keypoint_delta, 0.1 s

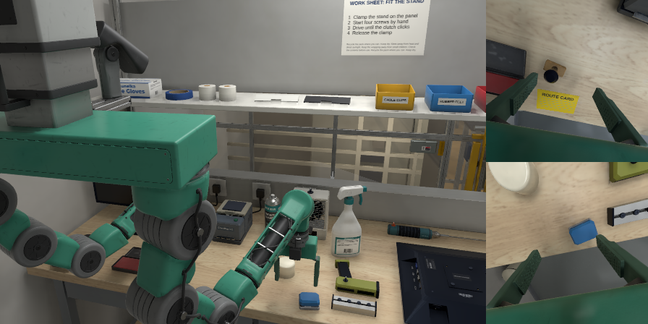R 139 739 983, 0 100 0, 96 0 -27, 104. L -245 740 1224, 0 100 0, 96 0 -27, 104. Base. Camera 831, -1 35 94, 100 3 0

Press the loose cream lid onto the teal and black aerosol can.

R500499503501500501501500501 L500498503501501501501501501 B529495543
